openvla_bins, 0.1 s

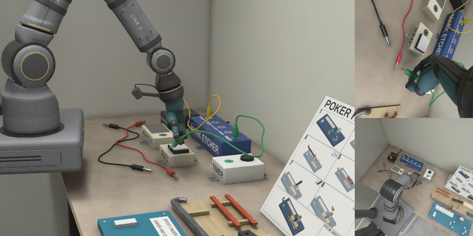R 8 66 1479, 17 92 -35, 26 30 92, 2, tips 15 28 89, 15 48 91, 5 37 53. Base. Camera 558, 1 -96 -27

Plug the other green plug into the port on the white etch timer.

140 125 128 131 124 108 0 128 129 127 129 127 127 128 128 128 128 128 128
